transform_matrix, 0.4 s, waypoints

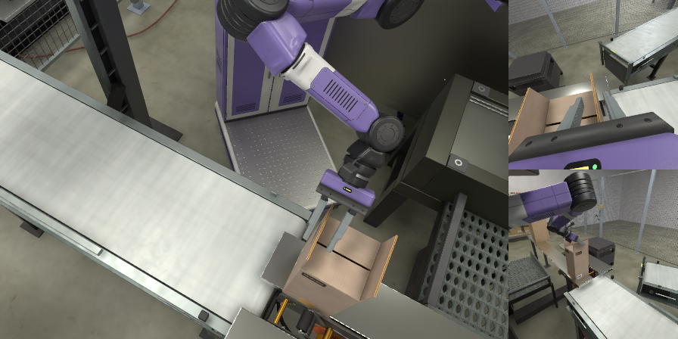R 755 -289 372, 53 -54 -66, -71 -71 0, 44. Camera 937 -554 1158, -43 20 -88, 29 96 8
matrix: 0.467 -0.707 0.530 0.755 -0.463 -0.707 -0.535 -0.289 0.753 0.005 -0.658 0.372; gripper: 0.044

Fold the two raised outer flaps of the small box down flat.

matrix: 0.466 -0.708 0.530 0.774 -0.462 -0.706 -0.537 -0.267 0.754 0.005 -0.656 0.391
